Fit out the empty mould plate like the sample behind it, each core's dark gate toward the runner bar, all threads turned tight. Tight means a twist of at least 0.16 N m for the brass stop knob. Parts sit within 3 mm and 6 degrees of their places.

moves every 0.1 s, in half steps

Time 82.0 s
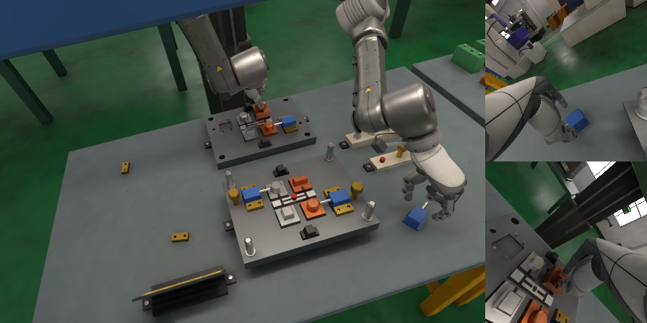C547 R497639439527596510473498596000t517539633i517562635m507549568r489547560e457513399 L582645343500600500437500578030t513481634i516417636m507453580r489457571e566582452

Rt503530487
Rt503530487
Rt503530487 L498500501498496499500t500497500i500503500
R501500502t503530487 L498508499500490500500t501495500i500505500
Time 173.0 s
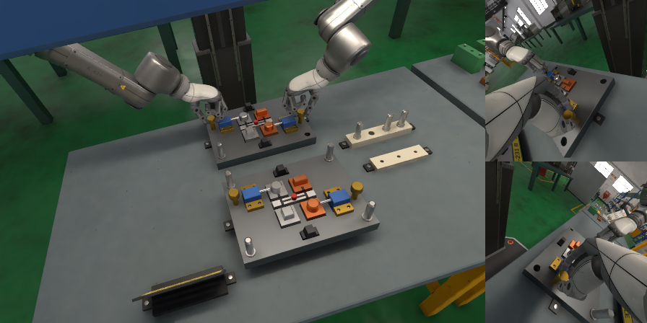C547 R458641428500600500595500530015t516534634i526567635m506564634r489547560e378530398 L527641428501600499597499475016t516466634i526434635m507433635r489453560e605536459

R501498511502606499500t501518494i498489497m500494498e465542521 L498498501504608501500t501479493i498509497m500510496
R499498510500610500500t501519494i498492497m500496498e442588543 L496498501502612501500t501479493i498510497
R497500510499610502500t501519494m500497498e452614551 L495498503500612500500t501478492m499511495
R497500510499610502500t501520494i498493497e488618540 L495498503501610498500t501478492
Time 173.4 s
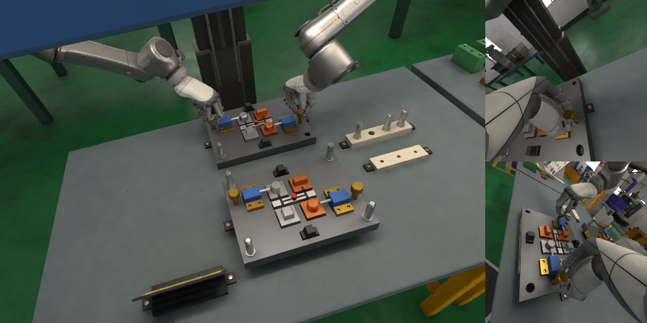C547 R458641428500600500592500461016t516532634i526566635m506563634r489547560e369545406 L527641427500600500557500418016t516466634i526434635m507434635r489453560e592539446

R502500509500610500500t501520494i498491497m500495498e520620533 L498498501501612498500t501477492
R504500509500610500500t502523492i498488496m500493497e543624531 L498498501502612499500t501478493m500510496
R504500507500610500500t502525491m500492496e557628540 L497498503501612498500t501478493
R504500507500610500500t502524491e563626549 L497498503500612500500t500479493
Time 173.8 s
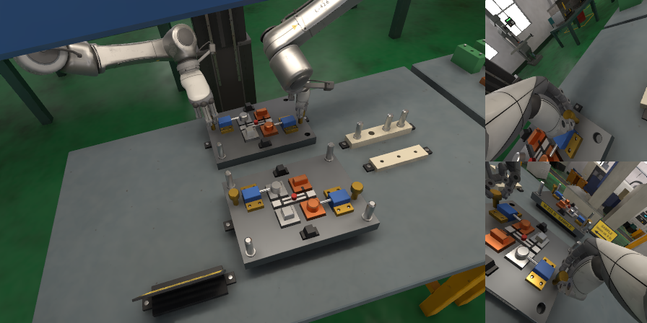C547 R457641428501600501523501403016t516533634i526566635m506564634r489547560e375571414 L527641427500600501468501405015t516466634i526434635m506434635r489453560e576538435

R504500507499590502500t502524492m500492497 L499498504500590500500t500480493m500510496
R505500506499548502500t502523492 L499498502501548498500t500481494i498509497m500509496
Rt501523492i497487496 Lt500482494
Rt501521492 Lt500483494
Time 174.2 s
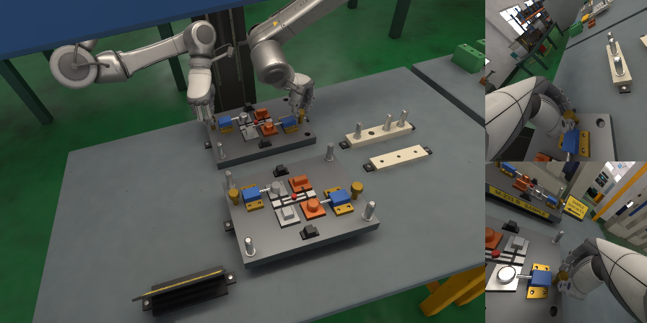C547 R457641428500600501482501402015t516534634i527567635m507564634r489547560e382585421 L526641427501600501432501426016t516465634i526434635m507433635r489453560e570537431

Rt501520493i497488496m500492497 Lt500483494
R505500504500498500500t501511497i498493498m500496498 Lt500491497i499505498m500505498
R505500504500496500500t500501500i500499500m500499500 L499498502499498502500t500499500i500501500m500501500
R505500504500476500500t500499500i500501500m500501500e491472481 L499498502499476502500t500501500i500499500m500499500
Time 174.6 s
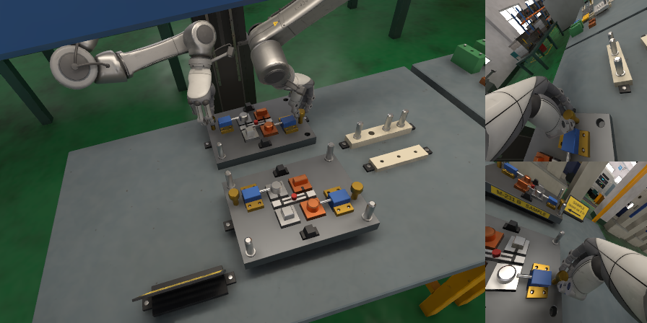C547 R458641429500600500485500401017t516533634i527568636m506564634r489547560e382585420 L526641427500600501434501424018t516466634i526432636m507432636r489453560e570537431

R505500504501438498500 L499500504498438499500
R504500501501408498500t500499500i500501500m500501500e452396451 L499500504498410499500t500501500i500499500m500499500
R501498502501398498500m500501500e449380452 L501500502500400500500m500499500
R501496502501398498500t499496500i500504500m500504500 L504498501500398500500t499504500i500496500m500495500
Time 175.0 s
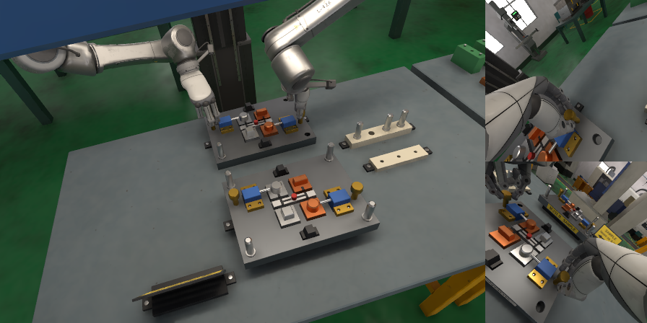C547 R458641428500600500549500413021t515531634i527569636m506567635r489547560e374566411 L526641427501600501495501400021t515468634i526431636m507431636r489453560e579540437

R501496504502398499500t499493499i500507499m500509500r500498505e461382468 L503498503500398500500t499507500i499493500m500493500r500502505e565506548
R501498504502398499500t499494500i499506500m500509501r500497507 L503498503499398502500r500503507
R501496502502398499500t500497500m500505501r500497507e494396471 L501498502499398502500i500497500r500503507e569498557
R500496500502398499500i499501500r500499506 L501500502498398501500t500501500r500501506
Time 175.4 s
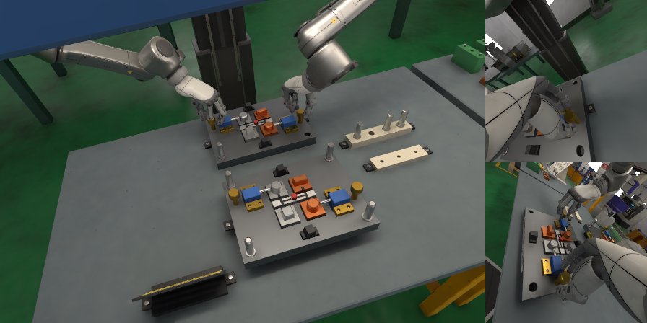C547 R458641429500600499596500472035t514525634i526576636m506576635r489544567e369544405 L526641427501600501566500425034t514474634i526424636m507425636r489456567e593540448

R500496500502396499500 L503500503498398499500e565488563
R500498500502402499500r500500503 L503500505499402502500r500500503
R500498500502412501500 L501498502498412501500
R500496500502418501500 L501498502498420501500
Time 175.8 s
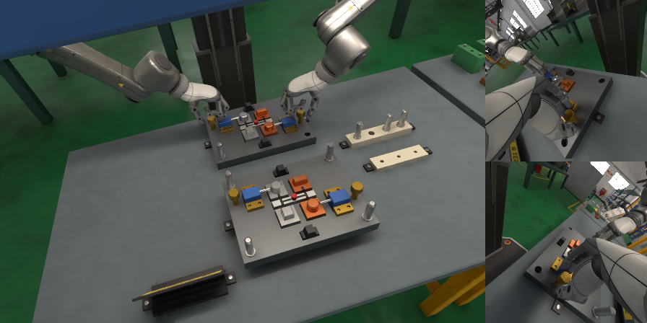C547 R458641429500600500591500541034t514525634i525575635m506575635r489544571e376531399 L527641427502600501599498486034t514474634i526424636m507425636r489456571e605537460

R502496501502424501500 L498498506498426501500e538520561
R502498501502428501500 L495498509498430501500e544576598
R501498502499428502500 L496498507498428501500e536612621
R503498503499418502500e582496476 L498500506496418501500
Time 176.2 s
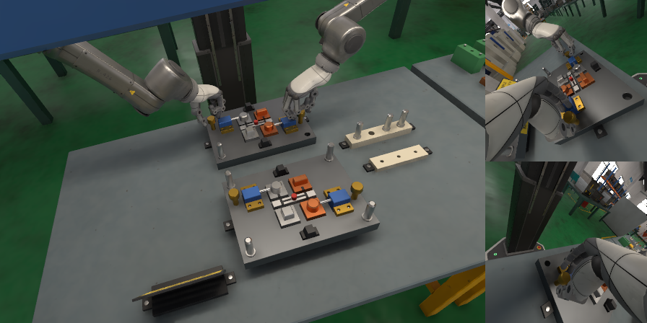C547 R458641429501600500562500579034t514525634i525575635m506575635r489544571e389527394 L526641427501600503594498533034t514474634i526424636m507425636r489456571e613550478

R504498501500406500500 L499500504496406499500
R502500501502400501500e601508482 L501500502496398499500
R502498501499398502500e604506486 L500498500494396498500
R502500501499398502500 L498498501494398498500
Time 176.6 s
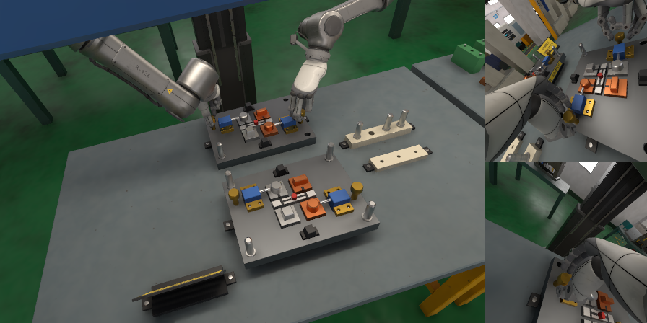C547 R458641429501600500484500599034t514525634i525575635m506575635r489544571e408528390 L527641427500600502540498592034t514474634i526424636m507425636r489456571e607579503

R502498501499398502500e613500498 L498498501497398497500
R501498502499398502500e605502504 L498498501497396495500
R503500503498398499500 L497498503497396495500
R502500501498396499500 L497498503499398496500e366588496
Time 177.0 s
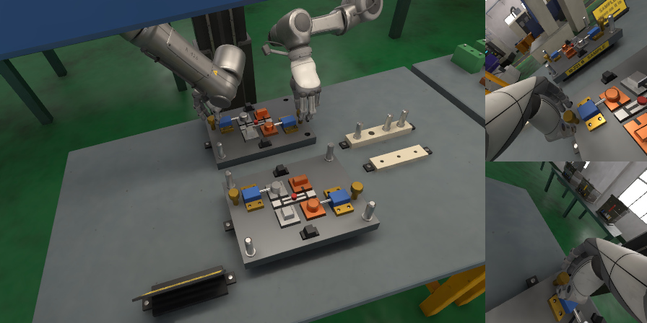C547 R458641429501600501420501560034t514525634i525575635m506575635r489544571e430527391 L527641428499600501464499593034t514474634i526424636m507425636r489456571e585604511

R501498502499402502500 L495496503499402496500
R503498503499436502500 L495496503499436496500
L495498503499476496500
hold
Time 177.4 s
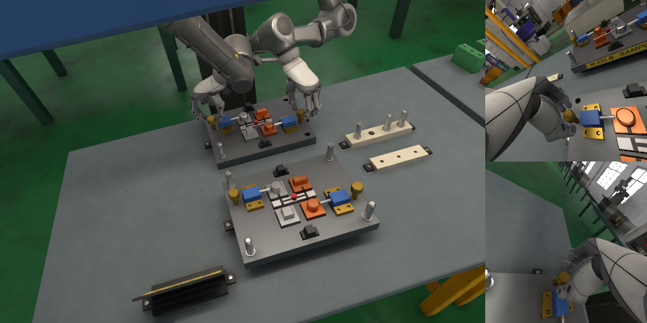C547 R458641428500600501403500526034t514525634i525575635m506575635r489544571e445524394 L527641428500600501432500573034t514474634i526424636m507425636r489456571e566614510

hold
Ri500499500m500499500 L498498501500502500500t500498500i500503500m500502500
R499498504500504500500t501504500i500496500m500495500 L499498502500504500500t501495500i500506500m500506500
R499498504500506500500 L499498502500506500500t501495500i500506500
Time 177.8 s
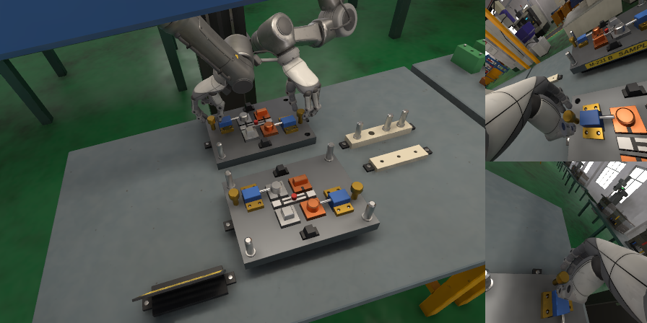C547 R458641429500600501404500527030t515527634i526573635m506573635r489544571e445525394 L527641428500600501433500574027t515472634i526428636m507428636r489456571e566613510

R499500502500506500500i500496500m500495500 L498498501500506500500t501495500i500506500m500506500e514494494
R499500502500506500500t500503500i500496500m500495500 L499498502500506500500t501496500i500506500m500506500
Rt500503500i500496500m500495500 L499498502500506500500t501496500i500506500m500506500
R498498501498504499500i500495500m500495500 L499498502500506500500t500501500i500507500m500506500
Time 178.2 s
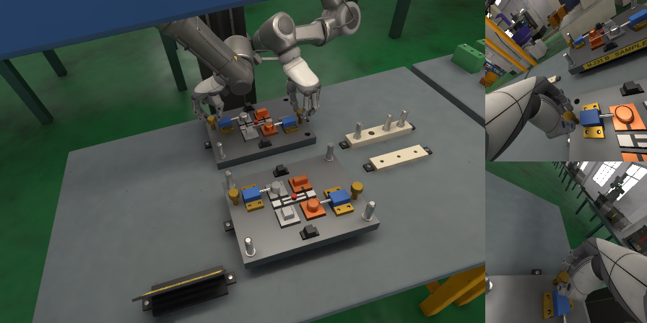C547 R458641429500600501405500530022t515531634i526569635m506567635r489544571e444525394 L527641427500600501436500577019t515468634i526434636m507433636r489456571e569612509

R498498501498512499500t500503500i500495500m500495500 L498498501500512500500t500494498i499504498m500504498
R499498502500550500500t500499500i500495500m500499500 L498500501500548500500t502481494i498509496m499509495r500500498
R499500502500590500500t500506499i499498499m500497498 L497500503500588500500t504468488i497514494m499514492r500500497e619434507
R499500502501606498500t502519494i498492496m500491495r500500497 L499498502499608502500t504466486i497516494m499516492r500500497
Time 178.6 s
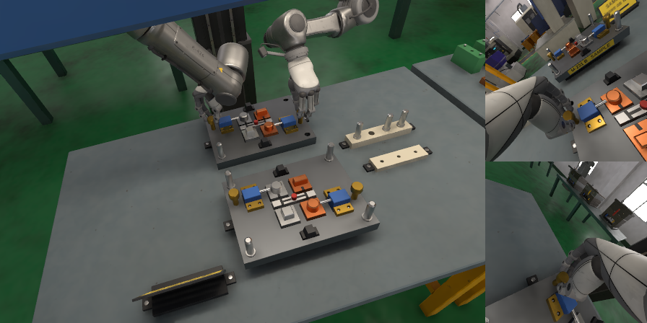C547 R458641429499600500422500563019t515531634i526566636m506565636r489544571e433527391 L526641427501600501467500594015t516467634i526436635m506435635r489456570e582605510

R498500501501610498500t503531489i497487495m499486493 L499498502501612502500t504467487r500500497
R498500501501610498500t504533487i498485494m499485493r500500497 L499498502501610502500t503467486r500500497e616378467
R496500501501610498500t503532487i498484494r500500497 L499498502501610502500t503468486r500500497
R495500503501610498500t503532487r500500497 L499500502501612502500t503467486r500500497
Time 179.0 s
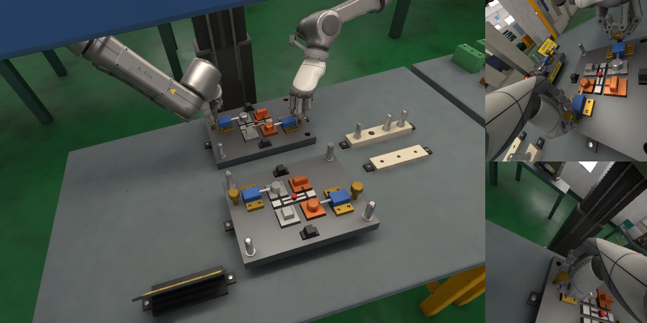C547 R459641428500600500504500600015t516533634i526565635m506563635r489544567e407531391 L526641428502600501557498582014t516466634i526437635m506435635r489456565e607580504

R495500503501608498500t503532487r500500497 L498500501501610502500t503468487r500499497
R495500503501600498500t503532487r500501497 L499498502501600502500t503468486r500499497
R494500505501590498500t503532486r500501497 L498498501501588502500t503468486r500499497e498352358
R494500505500582500500t503531487r500501497 L498500499501582502500t503467486r500499498e467354347
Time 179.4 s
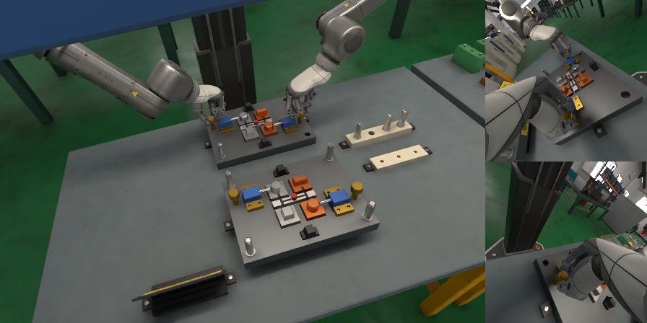C547 R459641428500600500569500572015t516534634i527565635m505563635r489545563e385532396 L526641428501600500597499524014t516467634i526437635m506435635r489455562e614550479

R494500507500576500500t503532487r500501497 L501500498502576501500t503467486e448384364
R496500507500572500500t503531487i496484494 L501498498501572498500t503467486r500498499e452452413
R498500508500576500500t503531487r500501499 L501498498501578498500t503468487
R500500508500592500500t503531487r500501499e481508509 L500498500502594501500t503468487
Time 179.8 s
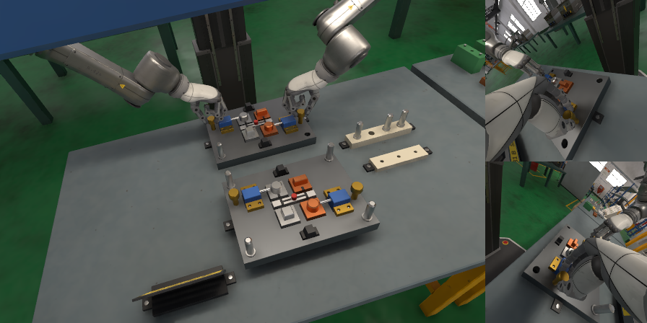C547 R458641428500600500598500522015t516533634i526566635m505563635r489546561e378530398 L527641428501600500594499466014t516466633i527437635m506434635r489453560e605536460

R502498509501604498500t503531487e464544523 L498498499502606501500t502468487m500517492
R500498508500610500500t503532487e441590545 L496498499502610501500t502468487
R498500508500610500500t503532487e451616554 L496498499502612499500t502468487i496516494
R500500508499610502500t503532487e485620544 L496498501501612498500t502469487i496516493
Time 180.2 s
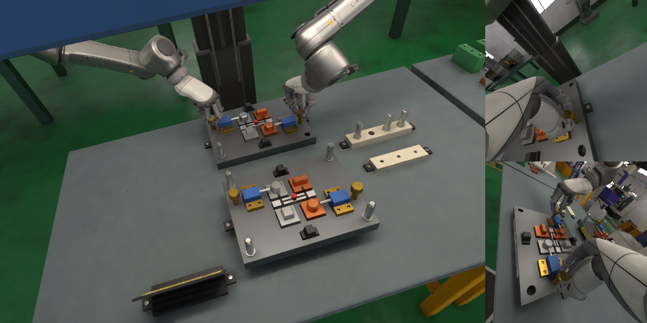C547 R458641428500600501582500443015t516533634i526565635m505563635r489546560e368546406 L527641428500600501540501408014t516466633i526436636m505435635r489453560e592540446

R500500508499610502500t503532487e519622535 L496498501500612500500t502469487i496517493
R502500507500610500500t503532487e542626535 L498500501500614500500t502469487m501515492
R504500509500594500500t502531487 L501500502501596498500t502469488i496520492
R504500509499552502500t502531487m500488494 L506498502499552498500t502470488i496522491m500511494
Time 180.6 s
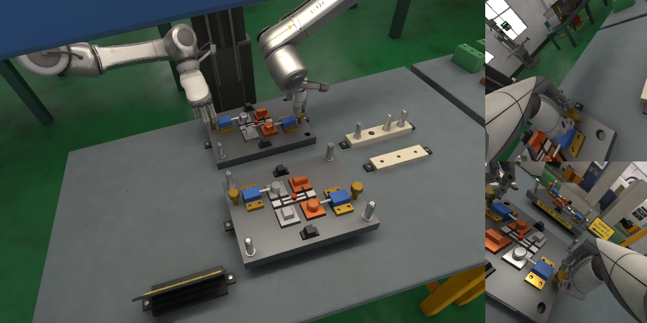C547 R457641428501600501529501404012t516535633i527567636m505559633r489546560e373570414 L525641428500600501473501404012t516464633i526432636m507440634r489453560e577539435

Rt502530487i496480492m501493496 L509498498499516498500t501471488i496524491m500508495
Rt501528488i495476491m501502502 L509500498t501471488
Rt501528488m501504503 Lt501471488m500506497
R511498505500514500500t501528488e518514501 Lt501471488i497524490
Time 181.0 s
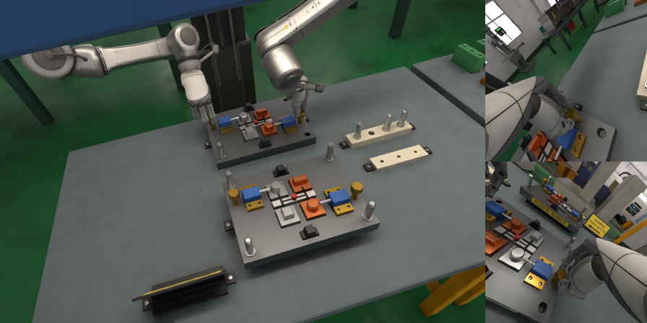C547 R456641428500600500522500402008t516537633i527569636m506553631r489546560e374573416 L525641428500600501466501406011t516464633i525432636m507441633r489453560e575539434

R513500504500550500500t501528487i495476490e538554519 Lt501471488
R513500504500566500500t501528487e542572533 Lt501471488m500505497
R512500503500542500500t503528487i495482493m500495497 Lt500471487
Rt503528488 Lt500470487
